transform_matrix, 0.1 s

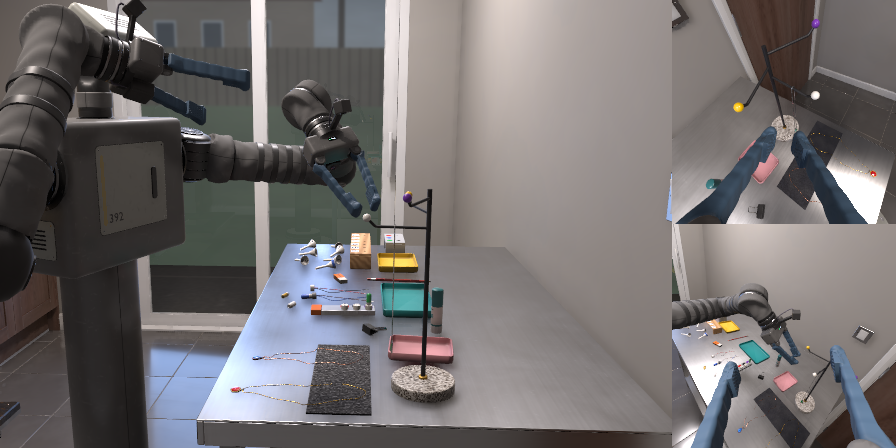R 348 -57 493, 46 84 -29, 85 -33 40, 124. L 529 122 306, 64 -33 -70, -63 -75 -22, 22. Camera 936 -900 492, -41 89 -20, 91 41 1
right matrix: -0.238 0.853 0.465 0.348 0.436 -0.334 0.836 -0.057 0.868 0.401 -0.292 0.493; gripper: 0.124
left matrix: 0.448 -0.627 0.638 0.529 -0.579 -0.747 -0.327 0.122 0.681 -0.223 -0.697 0.306; gripper: 0.022

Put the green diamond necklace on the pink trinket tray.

right matrix: -0.239 0.853 0.464 0.348 0.434 -0.333 0.837 -0.057 0.869 0.401 -0.291 0.493
left matrix: 0.369 -0.687 0.626 0.568 -0.689 -0.654 -0.311 0.095 0.624 -0.317 -0.715 0.272
